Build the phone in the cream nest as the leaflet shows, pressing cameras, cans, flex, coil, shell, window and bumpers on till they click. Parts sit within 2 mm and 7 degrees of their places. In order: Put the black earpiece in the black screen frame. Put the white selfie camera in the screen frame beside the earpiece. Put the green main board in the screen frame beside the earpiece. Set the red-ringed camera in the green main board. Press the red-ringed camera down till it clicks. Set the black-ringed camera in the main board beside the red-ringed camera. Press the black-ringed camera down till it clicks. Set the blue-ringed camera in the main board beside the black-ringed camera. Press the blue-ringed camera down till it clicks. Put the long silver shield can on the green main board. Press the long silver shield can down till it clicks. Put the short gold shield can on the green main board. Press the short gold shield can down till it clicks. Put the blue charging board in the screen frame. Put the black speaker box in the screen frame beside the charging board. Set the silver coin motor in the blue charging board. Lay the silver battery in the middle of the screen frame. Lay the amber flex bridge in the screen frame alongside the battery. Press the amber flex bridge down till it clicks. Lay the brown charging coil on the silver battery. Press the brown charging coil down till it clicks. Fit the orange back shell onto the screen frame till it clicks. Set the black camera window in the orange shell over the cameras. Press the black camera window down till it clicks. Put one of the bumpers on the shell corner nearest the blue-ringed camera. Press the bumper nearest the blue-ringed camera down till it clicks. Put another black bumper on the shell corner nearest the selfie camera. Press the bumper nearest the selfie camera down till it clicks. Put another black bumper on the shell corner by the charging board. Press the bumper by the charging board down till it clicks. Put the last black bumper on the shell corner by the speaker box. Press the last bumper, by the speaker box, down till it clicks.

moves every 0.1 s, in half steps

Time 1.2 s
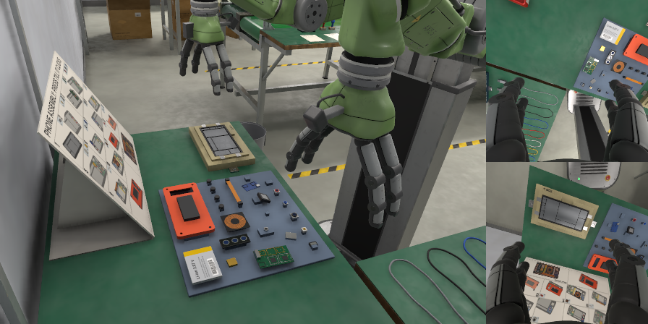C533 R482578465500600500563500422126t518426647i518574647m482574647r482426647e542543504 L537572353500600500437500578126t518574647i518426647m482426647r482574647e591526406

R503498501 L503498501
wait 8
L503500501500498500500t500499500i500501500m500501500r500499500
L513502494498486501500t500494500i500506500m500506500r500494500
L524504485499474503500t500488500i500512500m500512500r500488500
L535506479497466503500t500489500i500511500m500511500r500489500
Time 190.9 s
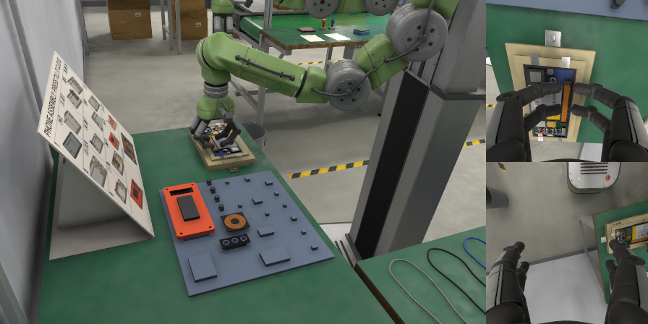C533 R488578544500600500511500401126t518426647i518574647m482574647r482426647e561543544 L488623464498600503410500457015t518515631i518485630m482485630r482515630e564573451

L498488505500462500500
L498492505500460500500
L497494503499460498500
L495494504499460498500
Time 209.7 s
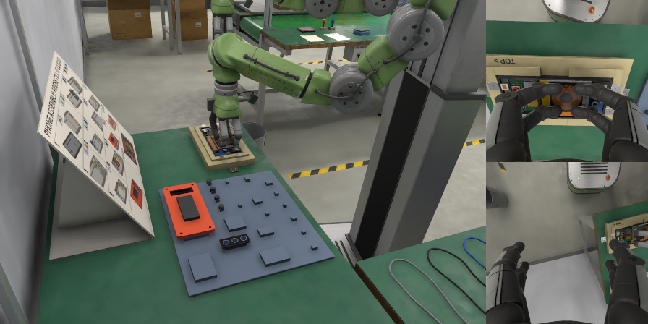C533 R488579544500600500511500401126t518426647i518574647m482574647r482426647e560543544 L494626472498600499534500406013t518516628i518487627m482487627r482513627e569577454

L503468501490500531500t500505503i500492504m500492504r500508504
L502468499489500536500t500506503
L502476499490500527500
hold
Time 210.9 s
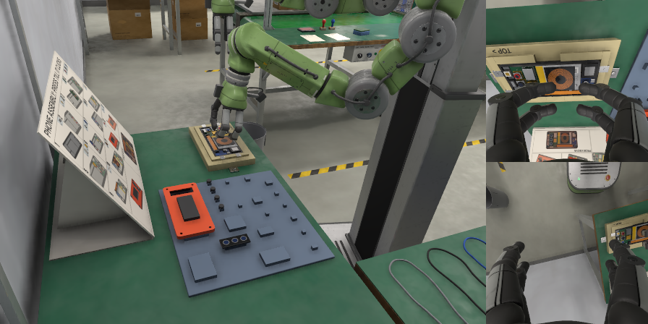C533 R488578544500600500511500401126t518426647i518574647m482574647r482426647e561543544 L492618468477597494524499403032t518524631i518476631m482476631r482523631e577579452

L488494443502536495500
L488494441500536494500r500501500
L488496441500536494500
L486498441500536494500
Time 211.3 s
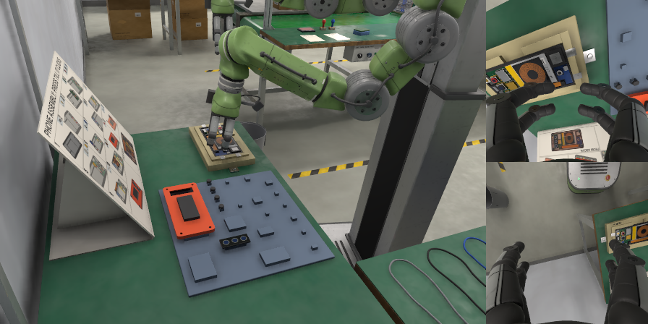C533 R488578544500600500511500401126t518426647i518574647m482574647r482426647e561543544 L489618456481598500498500400034t518525631i518475631m482475631r482525631e575578449

L487500443498538494500
L488500443498538494500
L488500443499536496500
L488500441499536496500
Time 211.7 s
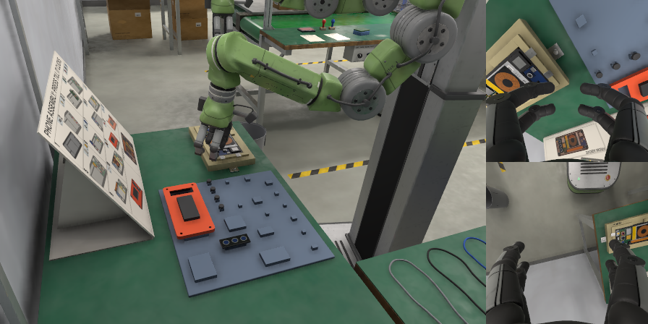C533 R488578544500600500511500401126t518426647i518574647m482574647r482426647e561543544 L486618444485599505472500404034t518525631i518475631m482475631r482525631e570576445

L488500441496538495500
L487500443496538495500
L487502443496536495500
L488502443496536495500
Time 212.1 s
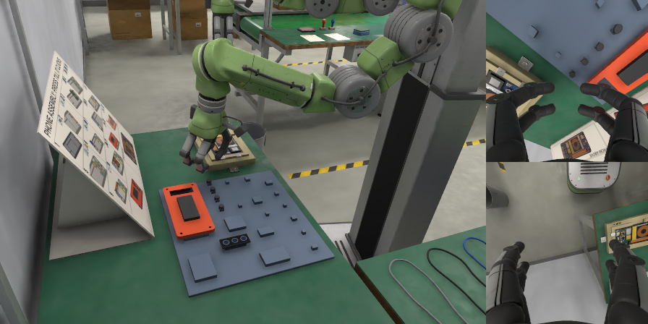C533 R488578544500600500511500401126t518426647i518574647m482574647r482426647e561543544 L484619432491599506447501415034t518525631i518475631m482475631r482525631e564573440

L488502443494536496500
L488504443495538498500
L488504443495538498500
L489504444494536496500
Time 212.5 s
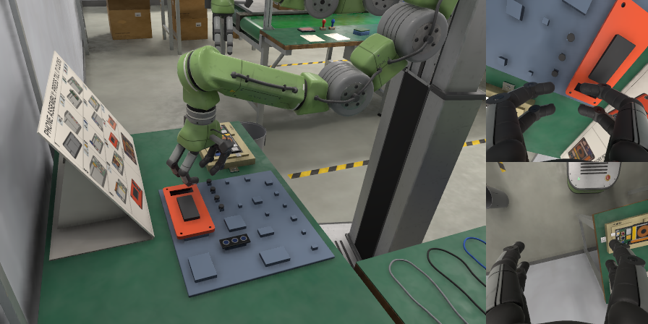C533 R488578544500600500511500401126t518426647i518574647m482574647r482426647e561543544 L481620421495600506429500430034t518525631i518475631m482475631r482525631e558569436

L487506445494536496500
L487508445495536498500
L488510447494536500500
L489510451494532500500
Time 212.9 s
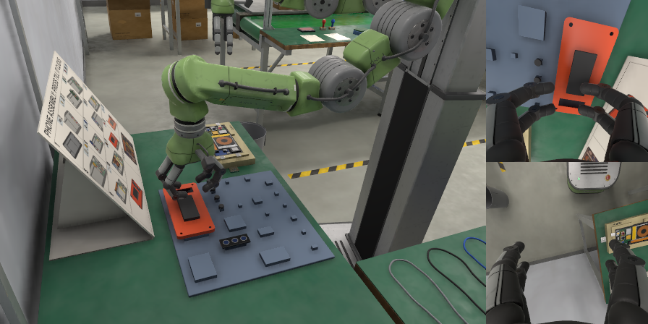C533 R488578544500600500511500401126t518426647i518574647m482574647r482426647e561543544 L478622408499600503411500454034t518525631i518475631m482475631r482525631e552565431

L493512462496524499500
L498512475496516499500
hold
L501500497
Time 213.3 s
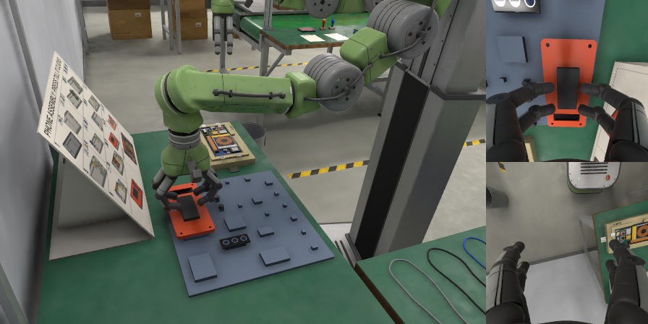C533 R488578544500600500511500401126t518426647i518574647m482574647r482426647e561543544 L477624402500600500406500466034t518525631i518475631m482475631r482525631e550563429

hold
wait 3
L501498502
L501498504
hold
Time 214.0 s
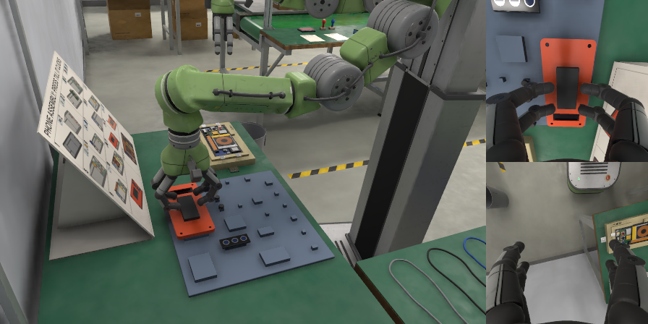C533 R488578544500600500511500401126t518426647i518574647m482574647r482426647e561543544 L477624403500600500406500466034t518525631i518475631m482475631r482525631e550563429

L503498501
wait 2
L502504499
L502510499
L502510499
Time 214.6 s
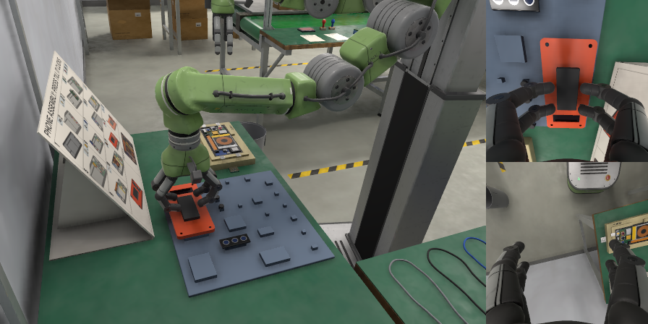C533 R488578544500600500511500401126t518426647i518574647m482574647r482426647e561543544 L477625403500600500406500465034t518525631i518475631m482475631r482525631e550564429

L501508502
L503506501
hold
hold
